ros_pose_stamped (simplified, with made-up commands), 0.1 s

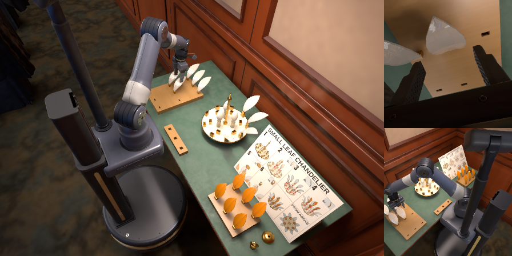R 455 333 117, -13 0 -99, -1 -100 0, 67. Base. Camera -55 -752 1096, 31 55 -78, 88 -48 1
pose: {position: {x: 0.4549, y: 0.3332, z: 0.1170}, orientation: {x: -0.998, y: 0.008, z: 0.066, w: 0.000}}
gripper: {position: 0.0671}
base: {forward: 0.0000, left: 0.0000, turn_left: 0.000}

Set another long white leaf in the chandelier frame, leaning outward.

pose: {position: {x: 0.4536, y: 0.3328, z: 0.1042}, orientation: {x: -0.998, y: 0.007, z: 0.066, w: 0.000}}
